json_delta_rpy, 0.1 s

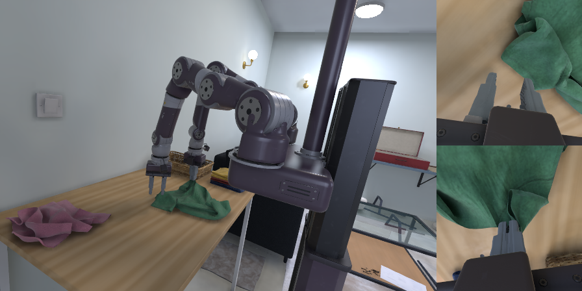R 423 -195 97, 1 -11 -99, 100 1 1, 2. L 474 10 79, 3 -3 -100, -80 -61 -1, 36. Base. Camera -33 670 463, 37 -91 -19, -91 -40 14

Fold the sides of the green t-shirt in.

{"right": {"position": {"x": -0.3, "y": -0.8, "z": -0.5}, "rotation": {"roll": 0.4, "pitch": 0.0, "yaw": -0.2}, "grip": 0.03}, "left": {"position": {"x": 0.0, "y": -2.1, "z": -3.7}, "rotation": {"roll": 0.2, "pitch": 0.2, "yaw": -3.9}}}
